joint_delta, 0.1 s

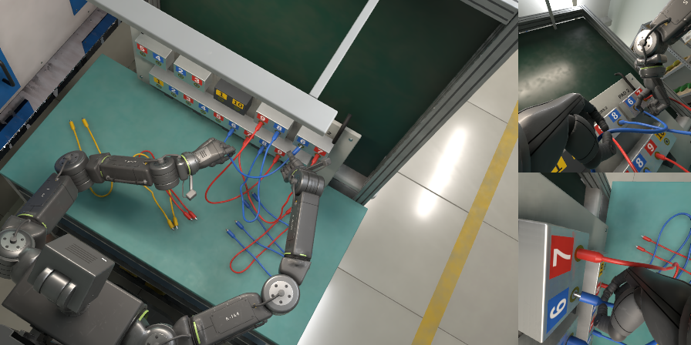R joints 98 43 -94 64 -71 58 -42, 712 -233 254, 59 76 -27, 0 -34 -94, 0, tips 15 31 90, 16 44 92, 5 38 53, -8 37 46, -18 35 42. L joints 64 13 -56 104 10 -57 50, 597 -98 306, 62 -40 -68, -60 32 -73, 0, tips 15 -30 91, 16 -43 93, 6 -38 53, -9 -36 47, -18 -35 42. Torso joints 656. Base. Camera 16 -312 1710, 38 8 -92, 49 -86 13

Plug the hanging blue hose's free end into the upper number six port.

R506501503494503510495501t501512494i502488492m500500500r500500500l500500500 L500500500498500501500500t501492496i502508495r500500500l501501501
